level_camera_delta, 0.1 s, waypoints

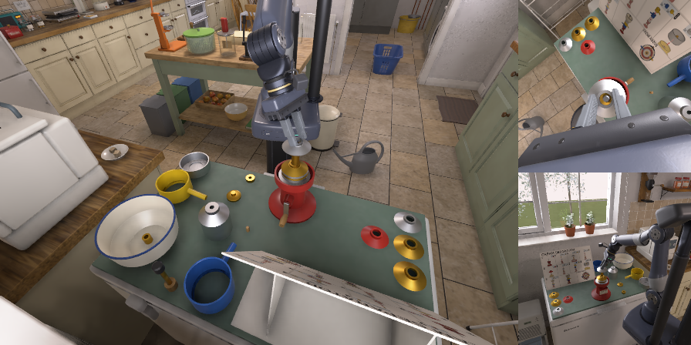R 80 364 501, 32 90 -29, -67 0 -74, 29. Base. Camera 645, -3 69 72, 100 5 0

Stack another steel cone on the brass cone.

R500530500499499500471 B500500500
